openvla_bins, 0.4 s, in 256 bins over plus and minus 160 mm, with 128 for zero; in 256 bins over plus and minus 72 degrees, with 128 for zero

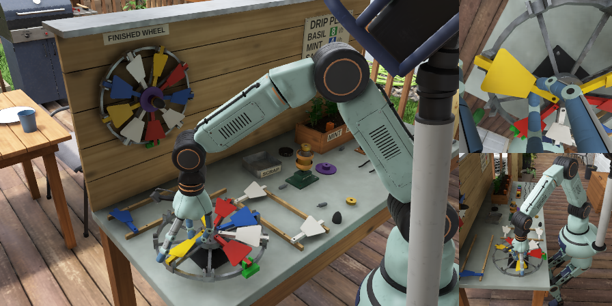R -89 213 991, -1 87 50, 65 -37 66, 72, tips 0 -108 131, 11 4 147, -11 4 147. Base. Camera 1607, 0 -87 -49

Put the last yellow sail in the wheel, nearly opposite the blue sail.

128 136 133 128 128 128 102 128 128 128 128 128 128 128 128 128 128 128 128
